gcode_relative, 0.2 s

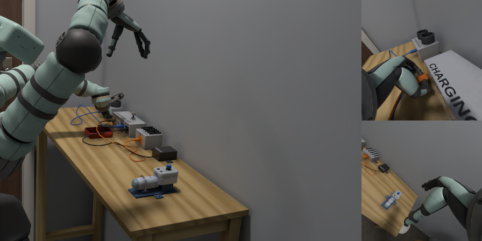R 456 -100 428, 0 0 -100, 100 0 0, 81, tips 13 -10 103, 18 89 104, 3 90 105. L 687 572 24, 50 4 -86, 7 -100 -1, 6, tips 15 -26 91, 15 -51 92, 5 -38 53. Base. Camera -43 -1273 614, 49 83 -27, 87 -48 9

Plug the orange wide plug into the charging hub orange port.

T2 G91 G1 X-0.9 Y-0.2 Z0.1 A0.0 B0.0 C0.0 S0.0
T2 M100 (thumb) -3.1 20.1 15.4
T2 M100 (index) -4.7 -17.9 16.5
